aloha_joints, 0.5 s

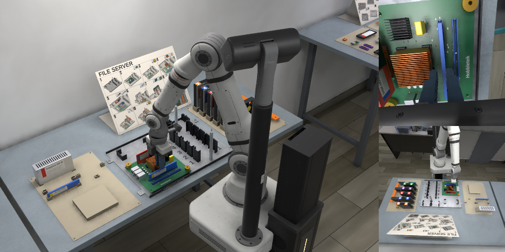R joints -19 17 136 0 28 116, 396 113 65, 0 0 -100, -99 12 0, 12. Torso joints 508. Base. Camera -610 945 1208, 57 -57 -59, -71 -70 -1
[-0.324, 0.288, 2.371, 0.003, 0.484, 2.017, 0.11, 0.508, 0.000, 0.000, 0.000]

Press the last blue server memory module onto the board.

[-0.483, 0.424, 2.087, 0.002, 0.631, 2.176, 0.17, 0.508, 0.000, 0.000, 0.000]
